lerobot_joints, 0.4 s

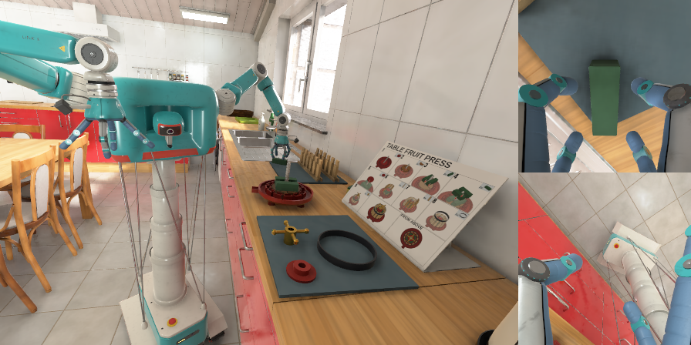R joints 101 74 -83 122 110 -84 -95, 372 -240 247, 1 1 -100, -95 31 -1, 62, tips 0 -38 123, 95 0 110, 0 38 123, -95 0 110. L joints 52 136 -115 113 -66 35 -47, 61 654 58, -1 1 -100, 96 -27 -1, 72, tips 0 43 123, 43 0 123, 0 -43 123, -43 0 123. Torso joints 531. Base. Camera 1059 -322 416, -73 60 -32, 62 78 8
{"right_j1.pos": 101.5, "right_j2.pos": 73.8, "right_j3.pos": -83.3, "right_j4.pos": 121.8, "right_j5.pos": 110.2, "right_j6.pos": -83.7, "right_j7.pos": -94.6, "right_grip.pos": 49, "right_thumb_x.pos": 0.0, "right_thumb_y.pos": -37.6, "right_thumb_z.pos": 123.0, "right_index_x.pos": 94.9, "right_index_y.pos": 0.0, "right_index_z.pos": 109.7, "right_middle_x.pos": 0.0, "right_middle_y.pos": 37.8, "right_middle_z.pos": 122.9, "right_ring_x.pos": -94.6, "right_ring_y.pos": 0.0, "right_ring_z.pos": 110.1, "left_j1.pos": 52.3, "left_j2.pos": 135.6, "left_j3.pos": -115.2, "left_j4.pos": 112.7, "left_j5.pos": -66.2, "left_j6.pos": 35.3, "left_j7.pos": -47.4, "left_grip.pos": 57, "left_thumb_x.pos": 0.0, "left_thumb_y.pos": 42.7, "left_thumb_z.pos": 123.1, "left_index_x.pos": 42.7, "left_index_y.pos": 0.0, "left_index_z.pos": 122.8, "left_middle_x.pos": 0.0, "left_middle_y.pos": -42.7, "left_middle_z.pos": 122.7, "left_ring_x.pos": -42.5, "left_ring_y.pos": 0.0, "left_ring_z.pos": 123.3, "t1.pos": 531.2, "forward.pos": 0.0, "left.pos": 0.0, "turn_left.pos": 0.0}

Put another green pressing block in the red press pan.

{"right_j1.pos": 101.5, "right_j2.pos": 73.7, "right_j3.pos": -83.3, "right_j4.pos": 121.7, "right_j5.pos": 110.2, "right_j6.pos": -83.7, "right_j7.pos": -94.6, "right_grip.pos": 49, "right_thumb_x.pos": 0.0, "right_thumb_y.pos": -36.9, "right_thumb_z.pos": 123.0, "right_index_x.pos": 95.9, "right_index_y.pos": 0.0, "right_index_z.pos": 109.0, "right_middle_x.pos": 0.0, "right_middle_y.pos": 38.2, "right_middle_z.pos": 122.9, "right_ring_x.pos": -97.1, "right_ring_y.pos": 0.0, "right_ring_z.pos": 107.6, "left_j1.pos": 52.3, "left_j2.pos": 135.1, "left_j3.pos": -115.5, "left_j4.pos": 112.5, "left_j5.pos": -66.3, "left_j6.pos": 34.9, "left_j7.pos": -47.3, "left_grip.pos": 56, "left_thumb_x.pos": 0.0, "left_thumb_y.pos": 40.8, "left_thumb_z.pos": 123.1, "left_index_x.pos": 40.9, "left_index_y.pos": 0.0, "left_index_z.pos": 122.8, "left_middle_x.pos": 0.0, "left_middle_y.pos": -40.8, "left_middle_z.pos": 122.7, "left_ring_x.pos": -40.7, "left_ring_y.pos": 0.0, "left_ring_z.pos": 123.3, "t1.pos": 531.2, "forward.pos": 0.0, "left.pos": 0.0, "turn_left.pos": 0.0}
